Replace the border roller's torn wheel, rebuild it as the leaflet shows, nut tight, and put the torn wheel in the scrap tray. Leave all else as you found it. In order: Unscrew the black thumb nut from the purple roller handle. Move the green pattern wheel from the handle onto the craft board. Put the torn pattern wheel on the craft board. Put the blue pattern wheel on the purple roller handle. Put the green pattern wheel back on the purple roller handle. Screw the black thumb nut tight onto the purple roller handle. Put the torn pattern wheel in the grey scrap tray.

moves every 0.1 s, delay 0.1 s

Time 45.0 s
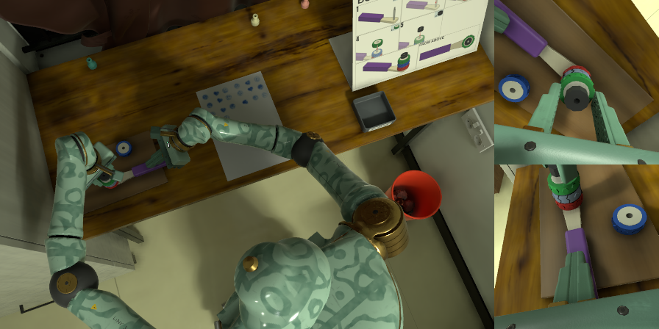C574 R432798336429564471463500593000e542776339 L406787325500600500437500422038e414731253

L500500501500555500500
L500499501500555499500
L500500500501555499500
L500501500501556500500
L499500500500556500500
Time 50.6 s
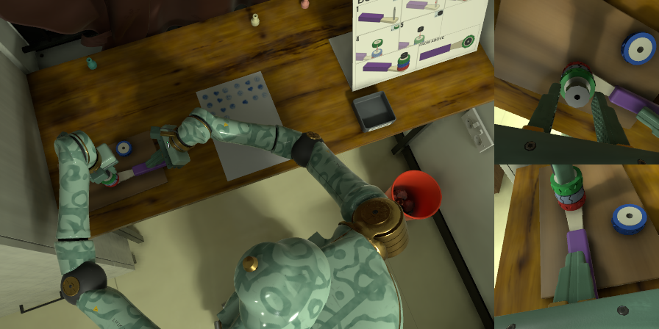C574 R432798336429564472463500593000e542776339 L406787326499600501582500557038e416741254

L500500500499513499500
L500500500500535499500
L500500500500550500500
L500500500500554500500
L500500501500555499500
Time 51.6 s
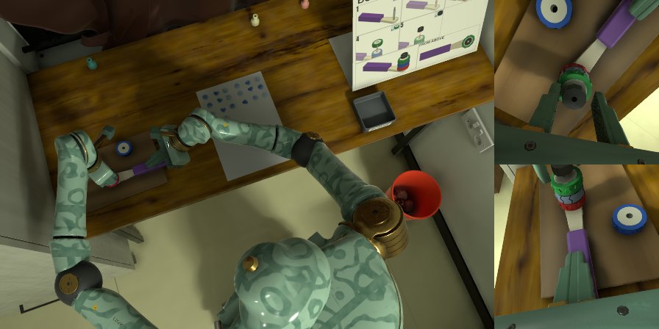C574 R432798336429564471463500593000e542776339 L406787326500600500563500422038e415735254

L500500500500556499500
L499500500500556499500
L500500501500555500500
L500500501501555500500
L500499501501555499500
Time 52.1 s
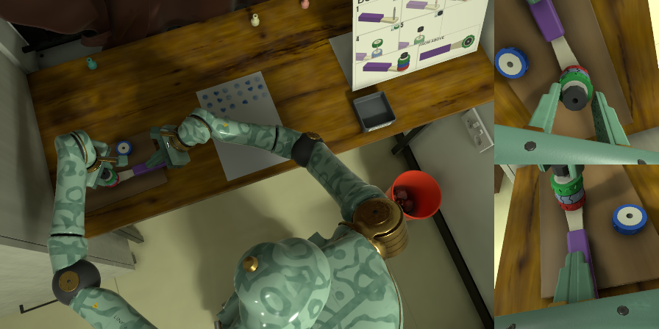C574 R432798336429564471463500593000e542776339 L406787326500600499464499407038e415731255

L500500500500556500500
L500500500500555500500
L500500501500555500500
L500500501500555499500e501499500
L500500500500555499500
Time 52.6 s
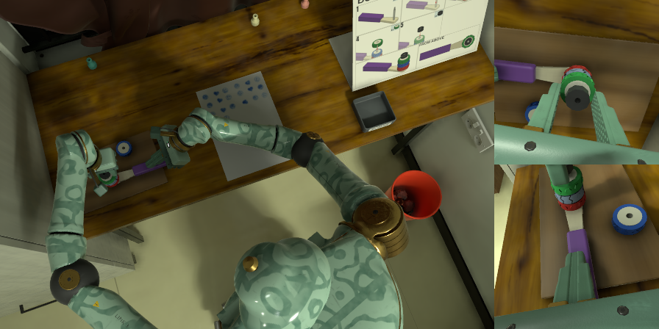C574 R432798336429564471463500593000e542776339 L406787326500600500401499485038e416728255

L500500500500555500500
L499500500500555500500
L500500501500556499500
L500500501500556499500
L500500501500555500500
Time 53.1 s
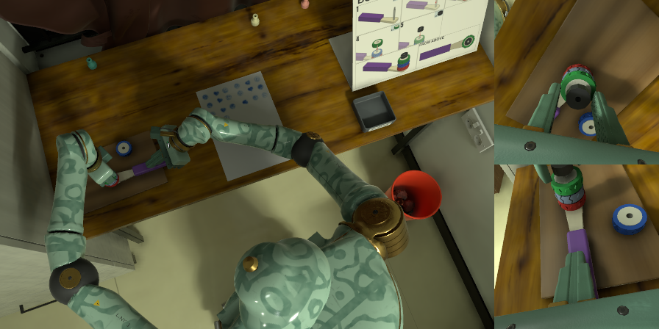C574 R432798336429564471463500593000e542776339 L406787326500600500437500578038e416727255

L500500500500555500500
L500500501500544499500
L500500503500525499500
L501500504500510500500
hold
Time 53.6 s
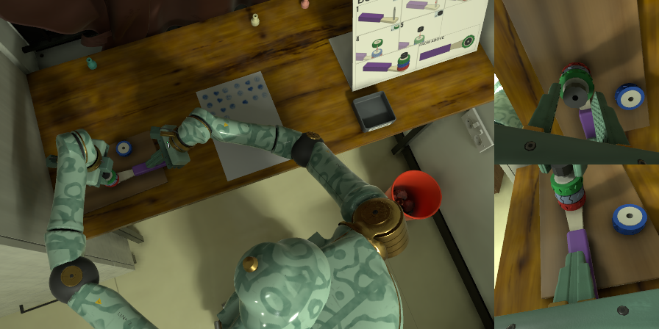C574 R432798336429564471463500593000e542776339 L406787327500600500516500599038e417725256

L499500501500500500500
L499500500500500500476
hold
hold
hold
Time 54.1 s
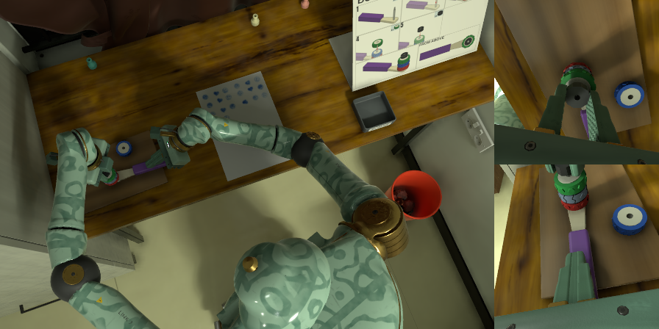C574 R432798336429564471463500593000e542776339 L406787327499600500519500598025e417725256

L501500500500496500500
L501500500500477500500
L501500500500458500500
L501500500500449500500
L501500500500446500500
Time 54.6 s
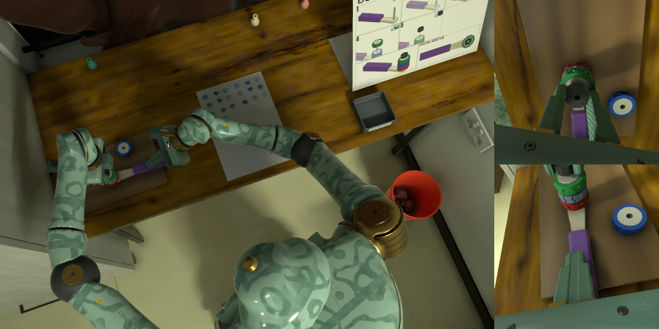C574 R432798336429564471463500593000e542776339 L406787327499600500486500599025e417726256

L500500500500446500500
L501500500500446500500
L501500499500446500500e498507499
L501500499499446500500
L501500500499446500500
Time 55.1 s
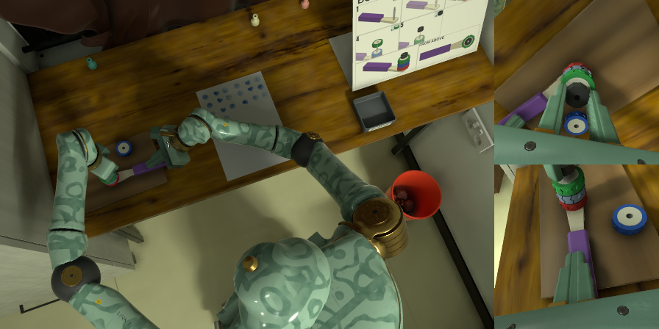C574 R432798336429564471463500593000e542776339 L406787327499600500409499541025e416728256

L501500500500446500500
L501500500500447500500
L502500500499446500500
L502500500499446500500
L502500500500447500500
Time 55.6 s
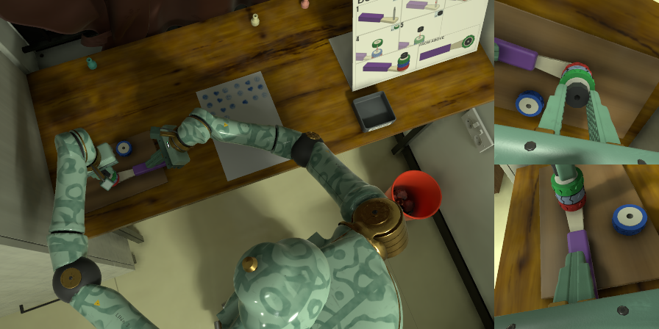C574 R432798336429564471463500593000e542776339 L406787327500600500416500445025e416730256

L503500500500447500500
L503500501499446500500
L503500501500446499500
L503500501500446500500
L503500501500447499500
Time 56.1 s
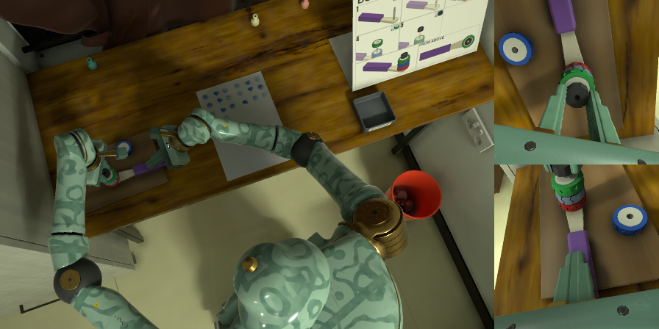C574 R432798336429564471463500593000e542776339 L405787326499600500502500400025e416732255

L503500501500447499500e501509502
L503500501500446499500
L503500501500446499500
L502500501500447499500
L502500501500451499500
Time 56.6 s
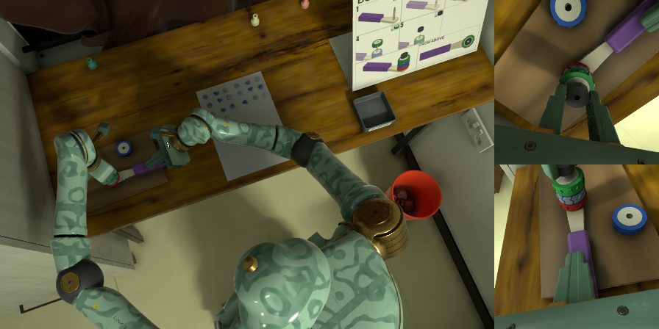C574 R432798336429564472463500593000e542776339 L406787326500600500585501448025e416736255

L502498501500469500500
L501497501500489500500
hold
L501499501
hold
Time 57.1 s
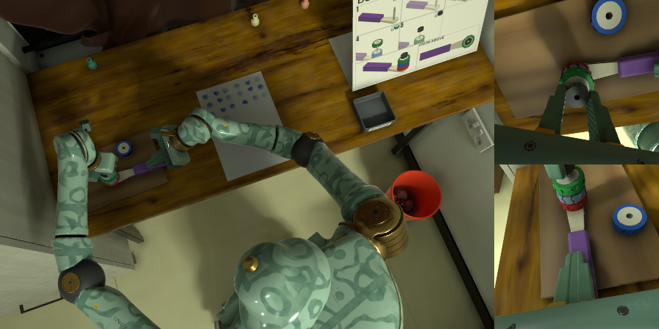C574 R432798336429564472463500593000e542776339 L406786326500600500600500493025e416737255

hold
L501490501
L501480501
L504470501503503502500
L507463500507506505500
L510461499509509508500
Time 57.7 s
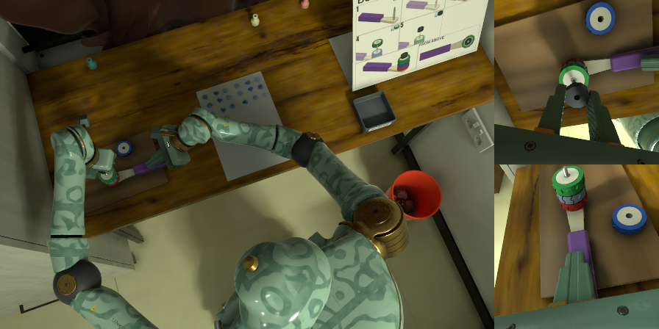C574 R432798336429564471463500593000e542776339 L407776327497600504599503490026e415733254

R501505500 L513463500511510509500
R501498500 L514465501512511510500
R499489500e496496502 L514465501512511509500
R491473498e488489502 L515464501512511510500
R482463494500500501500 L516463500512511510500
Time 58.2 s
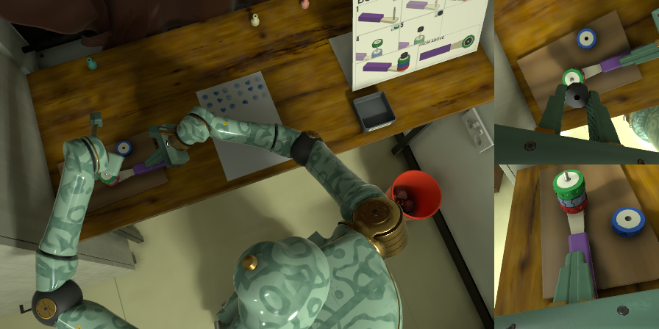C574 R432795336429565472463500593000e541775340 L414757327483595527593525474025e409726245

R471465489 L515463500512511510500
R462473486499500501540 L515464500511511509500
R457482485499500502540 L515464500511511509500
R458489486500501502540 L516464500512512510500
R467495489500501502522 L516464500512511510500
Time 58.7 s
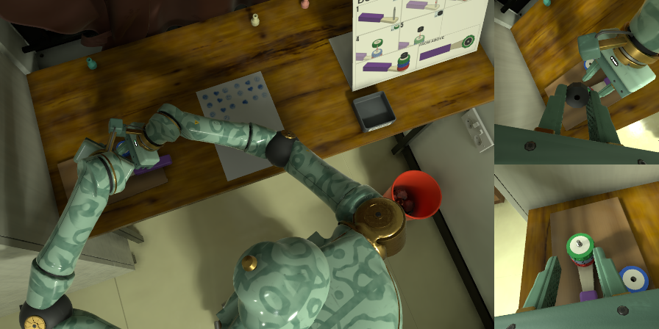C574 R415781331428563470462501593040e525764336 L422739327475583549582546464025e407720239

R479498493 L514467500511510509500
R490500497 L511475500508507506500
L508484500505504504500
L504493500502502502500
hold
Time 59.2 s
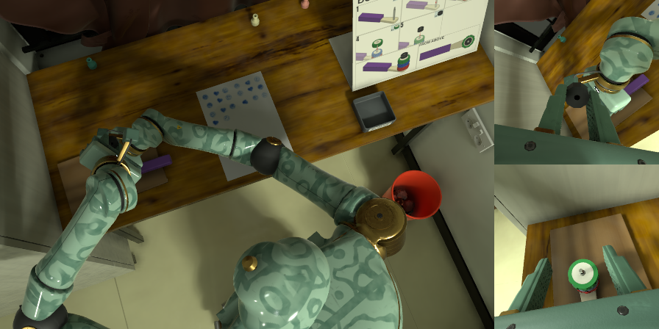C574 R405779328427562471463500593062e515759329 L429723327473569567567563462025e406717236

hold
R499507499
R498516498
R499523498
R500525499
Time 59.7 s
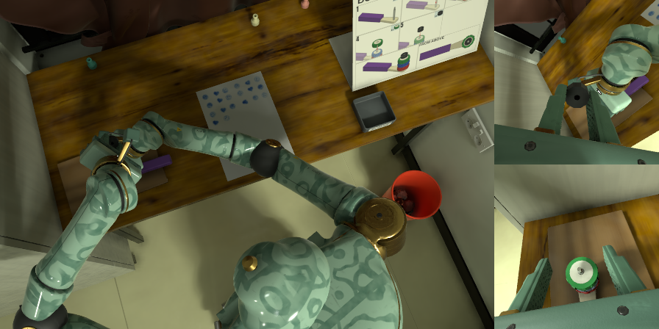C574 R405784327427562471463500593062e515760328 L429723327473569567567563462025e406716236

R500519499500500501500
R500512499
R500505500
hold
hold
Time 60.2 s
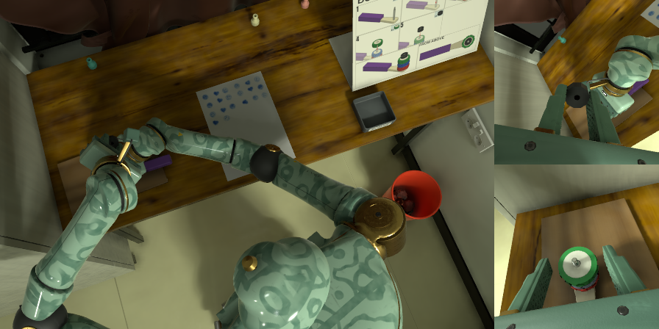C574 R404792327427561471463500593062e515763326 L429723327473569567567563462025e406716236

R501500500500500500472
hold
hold
hold
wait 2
R500491499
